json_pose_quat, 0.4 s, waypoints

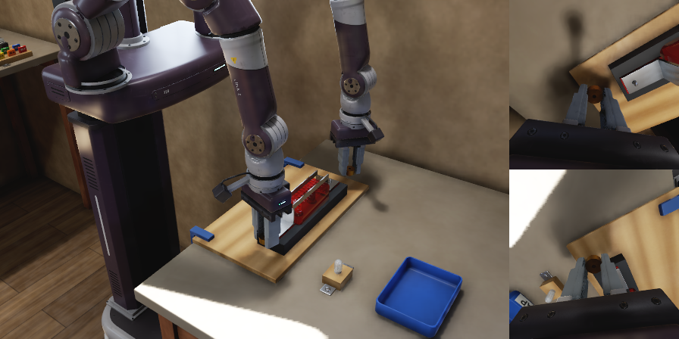R 426 -132 76, -1 0 -100, -96 29 1, 24. L 426 207 61, -2 0 -100, -66 -75 2, 24. Base. Camera 903 -773 723, -52 67 -53, 80 60 -3
{"right": {"position": [0.426, -0.132, 0.076], "rotation": [0.003, 0.598, -0.802, -0.005], "gripper": 0.024}, "left": {"position": [0.426, 0.207, 0.061], "rotation": [0.005, 0.935, -0.355, -0.008], "gripper": 0.024}, "base": [0.000, 0.000, 0.000]}

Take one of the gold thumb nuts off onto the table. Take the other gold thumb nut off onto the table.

{"right": {"position": [0.428, -0.142, 0.048], "rotation": [0.002, 0.268, -0.963, -0.001], "gripper": 0.014}, "left": {"position": [0.427, 0.207, 0.039], "rotation": [0.005, 0.923, -0.385, -0.006], "gripper": 0.014}}
